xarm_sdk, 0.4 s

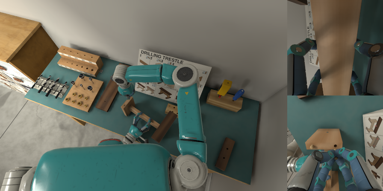R 447 -42 185, 0 0 -100, 11 -99 0, 1, tips 0 -6 123, 7 0 123, 0 9 123, -7 0 123. L 340 -128 72, 77 -64 1, -44 -54 -71, 78, tips 0 48 123, 44 0 123, 0 -43 122, -49 0 122. Base. Camera 28 -166 1025, 44 4 -90, -4 -100 -7
right.set_servo_cartesian([446.6, -42.5, 184.8, 180.0, 0.1, 6.4])
right.set_gripper_position(9)
right.move_thumb(0.0, -5.7, 122.7)
right.move_index(7.3, 0.0, 122.9)
right.move_middle(0.0, 9.1, 123.3)
right.move_ring(-7.0, 0.0, 122.7)
left.set_servo_cartesian([340.2, -127.9, 72.2, -89.4, -44.6, -130.2])
left.set_gripper_position(527)
left.move_thumb(0.0, 48.3, 122.5)
left.move_index(44.0, 0.0, 122.6)
left.move_middle(0.0, -43.2, 122.4)
left.move_ring(-49.3, 0.0, 122.1)
base.move(0.0, 0.0, 0.0)

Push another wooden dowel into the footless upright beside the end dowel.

right.set_servo_cartesian([446.3, -41.8, 176.6, 180.0, 0.0, 6.5])
right.set_gripper_position(0)
right.move_thumb(0.0, 13.6, 109.5)
right.move_index(-22.6, 2.5, 97.1)
right.move_middle(1.0, -22.8, 96.4)
right.move_ring(21.0, 3.0, 99.7)
left.set_servo_cartesian([340.0, -127.8, 73.0, -89.4, -44.8, -130.1])
left.set_gripper_position(422)
left.move_thumb(0.0, 4.0, 107.4)
left.move_index(-15.8, -4.0, 85.6)
left.move_middle(6.0, 13.8, 83.4)
left.move_ring(6.7, -4.0, 93.1)
